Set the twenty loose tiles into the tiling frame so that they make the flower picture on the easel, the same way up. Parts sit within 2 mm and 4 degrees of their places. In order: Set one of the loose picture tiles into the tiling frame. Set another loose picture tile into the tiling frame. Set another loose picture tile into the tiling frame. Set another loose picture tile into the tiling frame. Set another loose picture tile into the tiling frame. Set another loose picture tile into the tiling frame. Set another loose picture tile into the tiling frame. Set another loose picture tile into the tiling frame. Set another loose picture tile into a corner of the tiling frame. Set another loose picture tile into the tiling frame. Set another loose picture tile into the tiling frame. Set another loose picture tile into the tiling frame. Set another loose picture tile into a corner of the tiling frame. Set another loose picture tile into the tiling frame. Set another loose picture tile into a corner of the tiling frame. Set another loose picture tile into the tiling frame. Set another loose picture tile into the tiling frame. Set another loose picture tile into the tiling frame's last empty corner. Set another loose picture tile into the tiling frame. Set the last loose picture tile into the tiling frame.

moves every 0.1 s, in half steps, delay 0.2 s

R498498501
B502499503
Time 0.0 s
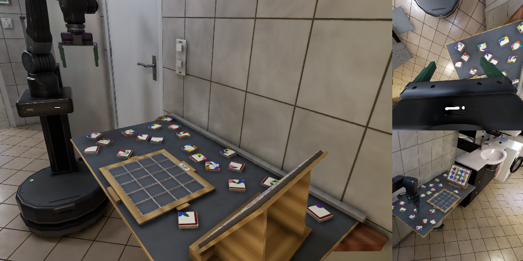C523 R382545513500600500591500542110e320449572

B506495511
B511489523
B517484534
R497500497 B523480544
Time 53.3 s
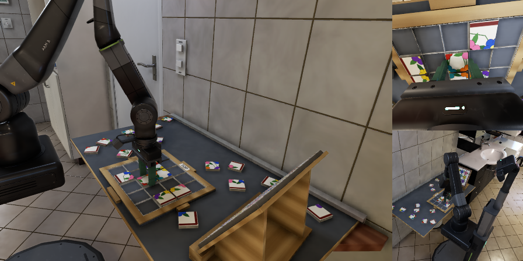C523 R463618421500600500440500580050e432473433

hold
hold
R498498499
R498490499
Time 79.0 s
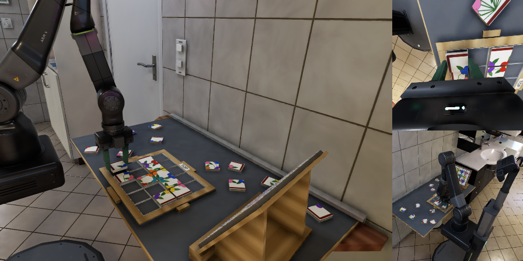C523 R435614434500600500580500561051e419465445

hold
hold
R501498498
R501500498
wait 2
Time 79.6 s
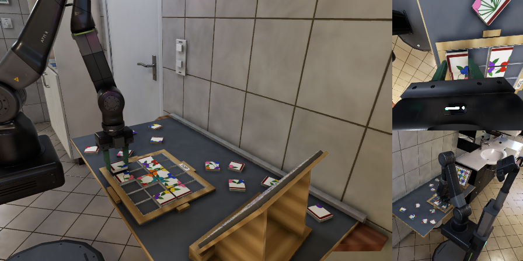C523 R435614434500600500580500561051e419465445

hold
R498508499
R498516501
R498518501
R498512499
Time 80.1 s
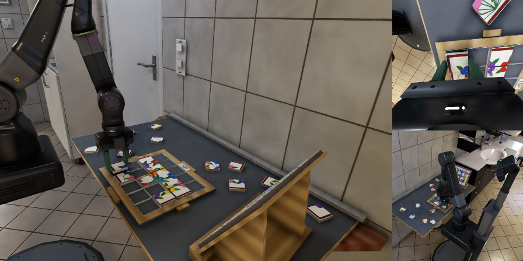C523 R435615434500600500580500561051e420466446

R498506499
hold
hold
R498500499500500500515
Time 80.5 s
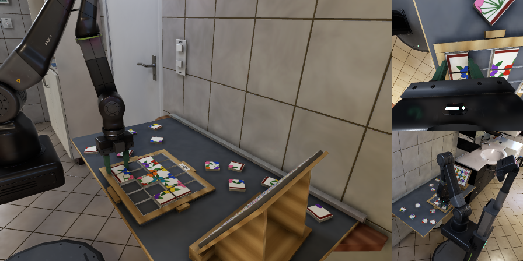C523 R435618434500600500580500561051e423469447

hold
hold
hold
hold
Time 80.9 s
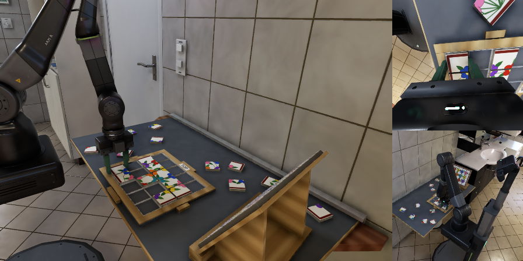C523 R435618434500600500579500561051e423469447

hold
R500496500
R500486500
R499472502
R499464512
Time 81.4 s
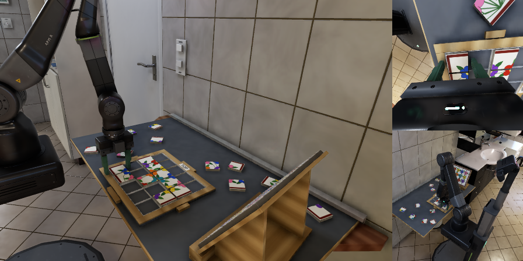C523 R435618434500600500579500561066e422468447

R502464528500498500500
R508468557500496500500
R512474587500494500500
R517484607500492500500
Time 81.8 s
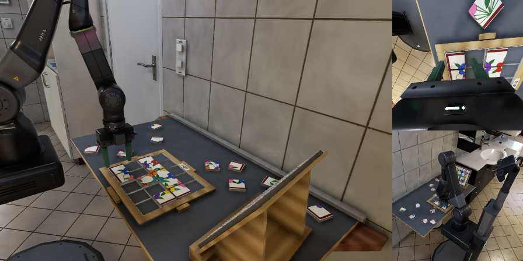C523 R436610439500600500579500561066e413462448

R519492614500492500500
R518496616502490501500
R518498616502490501500
R518500616500492500500
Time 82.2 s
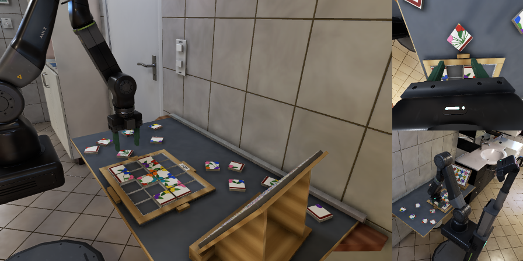C523 R440607463500600499575500566066e407463460

R518500616500492500500
R520500616502492501500
R520500616502490501500
R518502616502490501500
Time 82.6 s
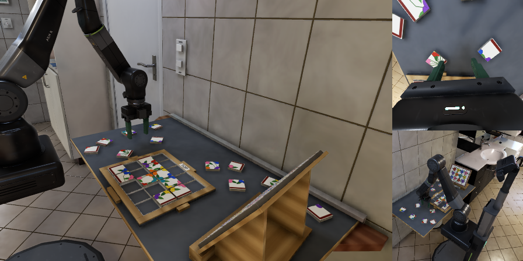C523 R445607489500600499571501571066e405468472

R518506616502492499500
R519518614502492499500
R517528611502492501500
R516534601500492500500
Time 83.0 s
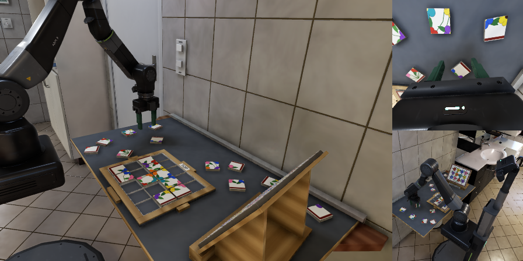C523 R449609515500600500565500576066e405477485

R515532586501494498500
R509526555502496499500
R503520524
R502516507502498501500
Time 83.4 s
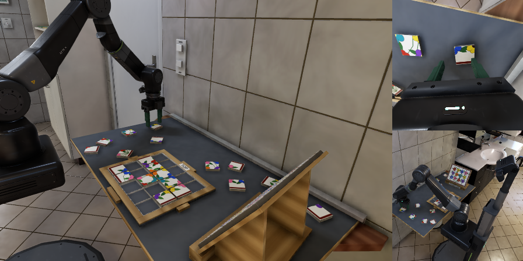C523 R453616537500600499561500579066e407489496

R500516500
hold
R499502498
hold
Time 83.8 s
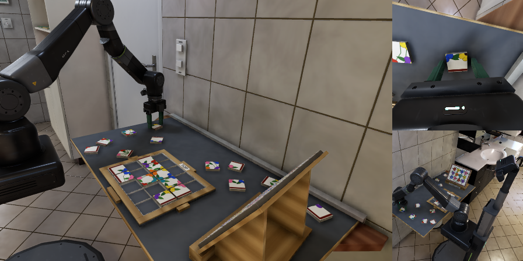C523 R453620538500600500560500580066e408491497

hold
hold
hold
R501498496
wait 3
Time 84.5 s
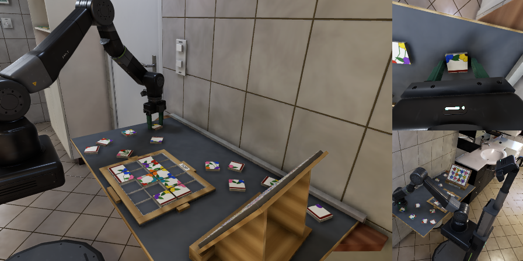C523 R453620538500600500561500580066e408491497

R499498498500500500482
hold
hold
hold
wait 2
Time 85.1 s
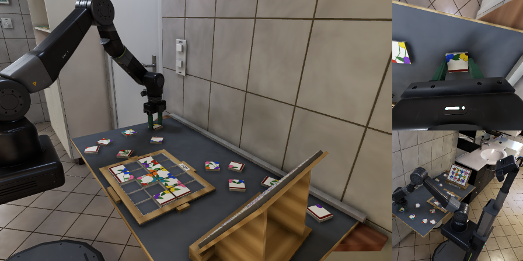C523 R453620538500600500561500580051e408491497

R499490498500500500495
R499474498
R501462496
R503456490500498500500
R508458471500490500500
